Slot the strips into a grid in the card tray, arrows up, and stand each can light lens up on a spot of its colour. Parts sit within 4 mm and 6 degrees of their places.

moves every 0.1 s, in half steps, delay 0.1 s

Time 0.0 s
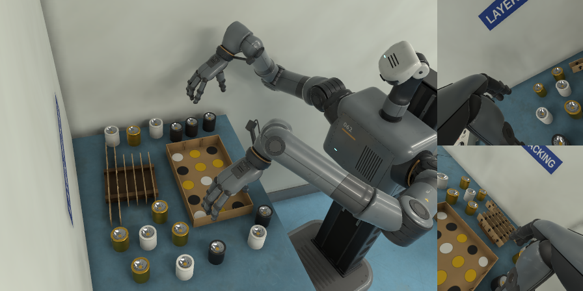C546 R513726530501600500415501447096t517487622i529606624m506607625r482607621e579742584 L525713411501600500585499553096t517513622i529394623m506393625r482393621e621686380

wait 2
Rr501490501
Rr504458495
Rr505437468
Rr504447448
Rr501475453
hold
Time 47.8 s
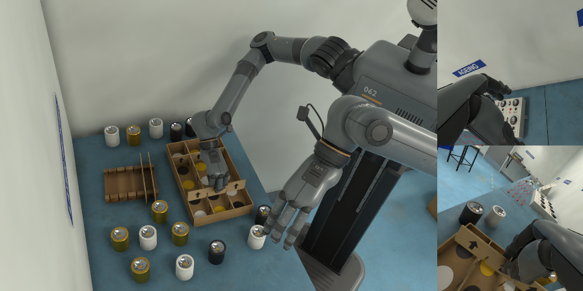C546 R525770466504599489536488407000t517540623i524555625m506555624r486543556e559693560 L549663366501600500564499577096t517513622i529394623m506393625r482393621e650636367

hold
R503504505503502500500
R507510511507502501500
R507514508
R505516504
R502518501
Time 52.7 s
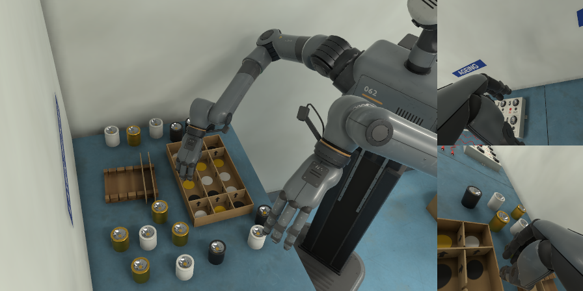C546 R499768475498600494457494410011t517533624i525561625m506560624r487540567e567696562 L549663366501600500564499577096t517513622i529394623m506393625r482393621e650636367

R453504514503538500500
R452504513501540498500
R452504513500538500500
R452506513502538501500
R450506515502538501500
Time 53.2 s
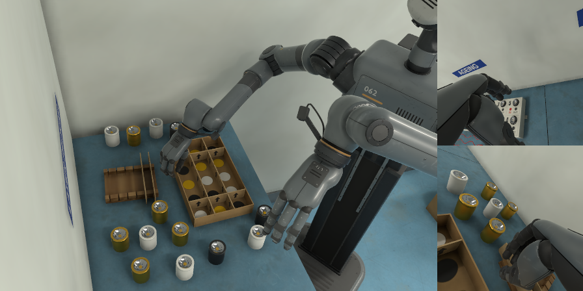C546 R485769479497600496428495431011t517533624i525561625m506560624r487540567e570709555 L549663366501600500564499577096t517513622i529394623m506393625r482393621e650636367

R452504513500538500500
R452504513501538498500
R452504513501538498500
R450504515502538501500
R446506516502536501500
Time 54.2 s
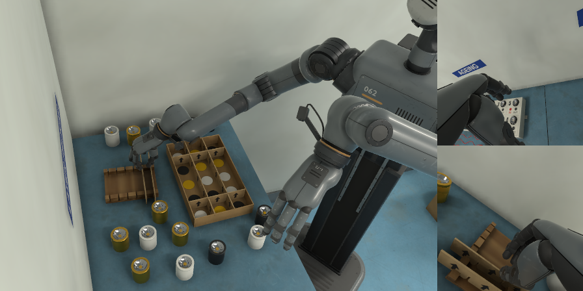C546 R461771485497600499403497477011t517533624i525561625m506560624r487540567e563719538 L549663366501600500564499577096t517513622i529394623m506393625r482393621e650636367

hold
hold
R500516497
R497532495500502500500
R497542495
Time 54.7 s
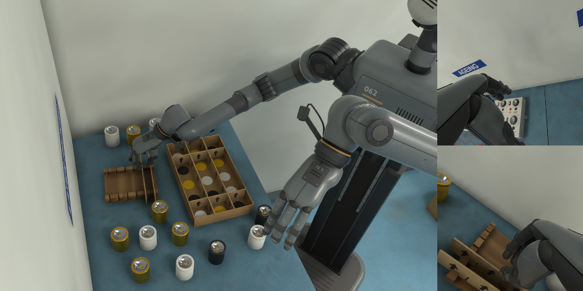C546 R461772485497600499403496477011t517533624i525561625m506560624r487540567e563719538 L549663366500600500564499577096t517513622i529394623m506393625r482393621e650636367

R497544495
R498538499
R500528500
R500514500
hold
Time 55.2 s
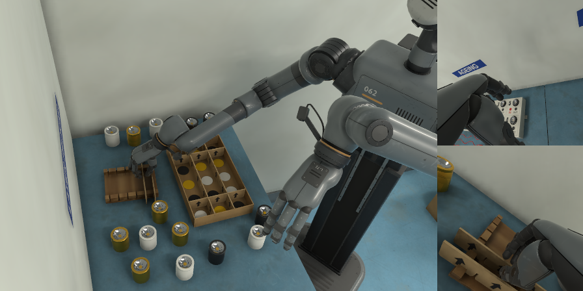C546 R460783484497600499403497478011t517533624i525561625m506560624r487540567e563722533 L549663366501600500564499577096t517513622i529394623m506393625r482393621e650636367

hold
hold
hold
R502500501
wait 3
Rt500505500i499494500m500496501
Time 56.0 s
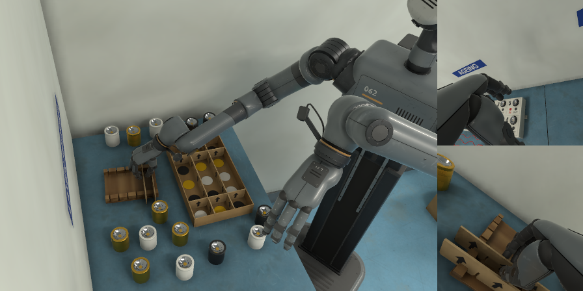C546 R460783484497600499403496478011t517533624i525561625m506560624r487540567e563722533 L549663366501600500564499577096t517513622i529394623m506393625r482393621e650636367

hold
Rt500505500i499494500m500495500
Rt500505500i499494500m500494500
R499498502t500505500m500495500
Rt500503499i500497499m500499499
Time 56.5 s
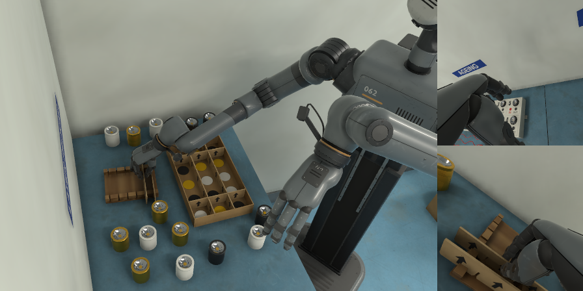C546 R460783485496600499403496478000t517538624i524554626m506554626r487540567e563722533 L549663366501600500564499577096t517513622i529394623m506393625r482393621e650636367

R500486500t501509496i500495497m500497497r500500498
R500464500t502515494i499493496m500494496r500500497
R502436501t502516494i499492496
R504412501i499491497m500493497r500500497
R514412501500492500500r500500497e496474540
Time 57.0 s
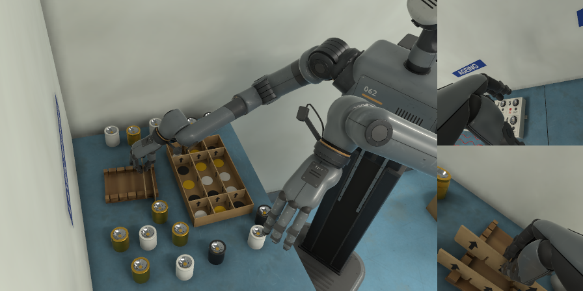C546 R460771485496600499403496478000t517540623i524554625m506554624r487540564e563719537 L549663366501600500564499577096t517513622i529394623m506393625r482393621e650636367

R534432499500480500500r500500497
R546460500500470500500i499490496r500500497
R546478500499464502500
R543490501499462502500r500501497
R546496500500462500500
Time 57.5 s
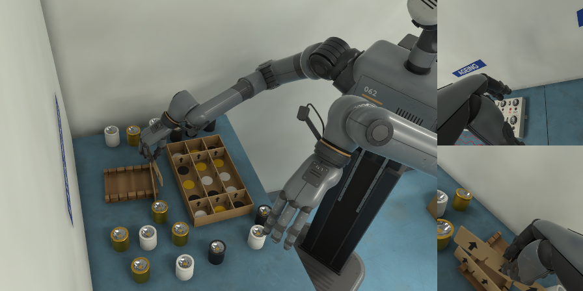C546 R471760485495600498412495452000t517539623i524554625m506554624r487540559e567712551 L549663366501600500564499577096t517513622i529394623m506393625r482393621e650636367

R546498500500462500500
R546500500499464502500r500501499
R546500500497464500500
R546500500497462500500
R544500499499462502500i499491496r500501499
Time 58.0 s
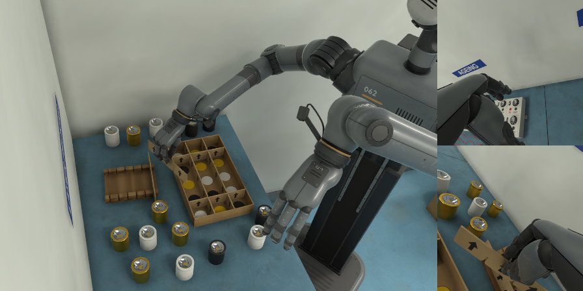C546 R484760484495600495434493425000t517539623i524554625m506554624r487542557e570702561 L549663366501600500564499577096t517513622i529394623m506393625r482393621e650636367

R546502500500462500500
R546502500498464499500
R544502499497464500500
R544502499499462502500
R546502500500462500500
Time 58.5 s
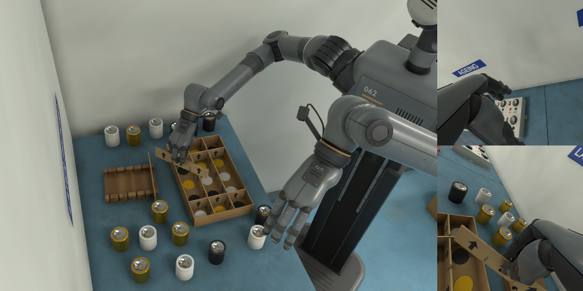C546 R496760484497600492464492407000t517539623i524554625m506554624r486543557e571694566 L549663366501600500564499577096t517513622i529394623m506393625r482393621e650636367

R546500500498462499500
R546502500498462499500
R546502500498464499500
R546504500498462499500
R544506499498462499500
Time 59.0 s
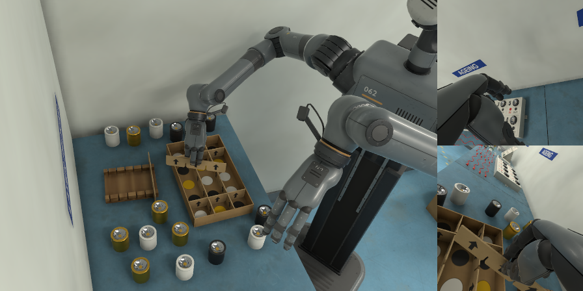C546 R509761484500600490499490400000t517539623i524554625m506554624r486543557e572692567 L549663366501600500564499577096t517513622i529394623m506393625r482393621e650636367

R544508499500462500500
R544512499498462499500
R541522499498464499500
R533532500498470499500
R518538499500480500500
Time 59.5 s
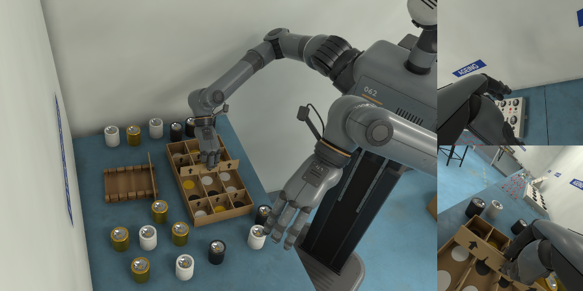C546 R520766484503599489532489406000t517539623i524554625m506554624r486543557e571694566 L549663366501600500564499577096t517513622i529394623m506393625r482393621e650636367

R507534498500488500500
hold
R500504500
hold
hold
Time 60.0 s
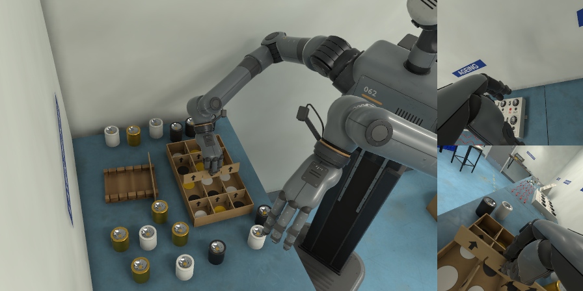C546 R521770484504599489537488408000t517539623i524554625m506554624r486543557e570696564 L549663366501600500564499577096t517513622i529394623m506393625r482393621e650636367

R500504500503502500500
R498510499504502501500
R497514498504500501500
R498514499
R500516500
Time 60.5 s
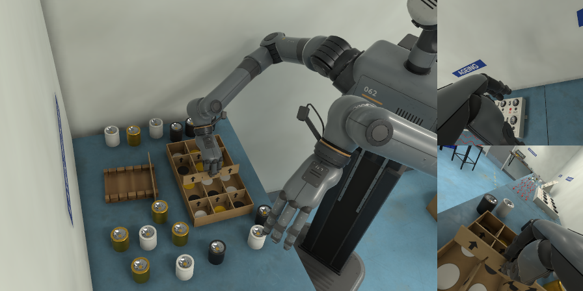C546 R520773484504600492536491407000t517539623i524554625m506554624r486543557e569696564 L549663366501600500564499577096t517513622i529394623m506393625r482393621e650636367

R502520501
R502514501
hold
hold
hold
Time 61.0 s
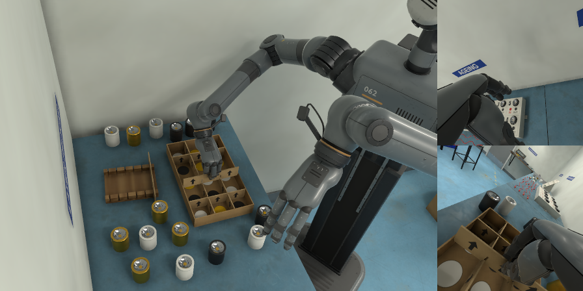C546 R521776484504600492536491407000t517539623i524554625m506554624r486543557e569698563 L549663366501600500564499577096t517513622i529394623m506393625r482393621e650636367

R500510497
R501522496
R501530496
R501532498
R502532501
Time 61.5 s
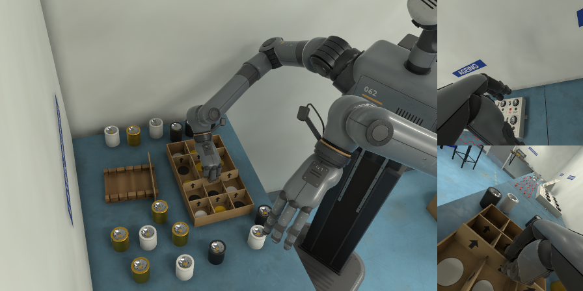C546 R521781483504600492536491407000t517539623i524554625m506554624r486543557e568700561 L549663366500600500564499577096t517513622i529394623m506393625r482393621e650636367

R502528501
R502518501
R500506500
hold
hold
